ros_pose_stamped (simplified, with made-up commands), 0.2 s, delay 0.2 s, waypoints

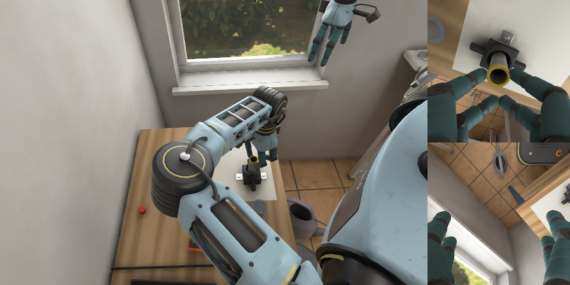R 349 -398 1114, 0 0 -100, 0 100 0, 112, tips 19 -66 131, 19 66 131, -19 66 131, -19 -66 131. L 361 -97 904, 0 0 -100, 89 -46 0, 25, tips 19 20 131, 19 -21 131, -19 -7 127, -19 8 127. Base. Camera 164 316 1555, 41 -45 -79, -78 -63 -4
right_pose: {position: {x: 0.3490, y: -0.3981, z: 1.1144}, orientation: {x: 0.000, y: -1.000, z: -0.001, w: 0.001}}
right_gripper: {position: 0.1117}
right_thumb: {thumb_x: 0.0186, thumb_y: -0.0658, thumb_z: 0.1312}
right_index: {index_x: 0.0186, index_y: 0.0657, index_z: 0.1312}
right_middle: {middle_x: -0.0186, middle_y: 0.0657, middle_z: 0.1312}
right_ring: {ring_x: -0.0186, ring_y: -0.0657, ring_z: 0.1312}
left_pose: {position: {x: 0.3614, y: -0.0974, z: 0.9041}, orientation: {x: 0.853, y: 0.522, z: 0.002, w: 0.001}}
left_gripper: {position: 0.0248}
left_thumb: {thumb_x: 0.0186, thumb_y: 0.0197, thumb_z: 0.1313}
left_index: {index_x: 0.0186, index_y: -0.0213, index_z: 0.1314}
left_middle: {middle_x: -0.0186, middle_y: -0.0071, middle_z: 0.1271}
left_ring: {ring_x: -0.0186, ring_y: 0.0079, ring_z: 0.1271}
base: {forward: 0.0000, left: 0.0000, turn_left: 0.000}

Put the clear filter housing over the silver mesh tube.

right_pose: {position: {x: 0.3493, y: -0.3974, z: 1.1147}, orientation: {x: 0.000, y: -1.000, z: 0.000, w: 0.001}}
left_pose: {position: {x: 0.3614, y: -0.0974, z: 0.9191}, orientation: {x: 0.846, y: 0.533, z: 0.002, w: 0.000}}
left_gripper: {position: 0.0557}
left_thumb: {thumb_x: 0.0186, thumb_y: 0.0358, thumb_z: 0.1306}
left_index: {index_x: 0.0186, index_y: -0.0348, index_z: 0.1308}
left_middle: {middle_x: -0.0186, middle_y: -0.0337, middle_z: 0.1306}
left_ring: {ring_x: -0.0186, ring_y: 0.0333, ring_z: 0.1305}
base: {forward: 0.0002, left: -0.0002, turn_left: 0.000}
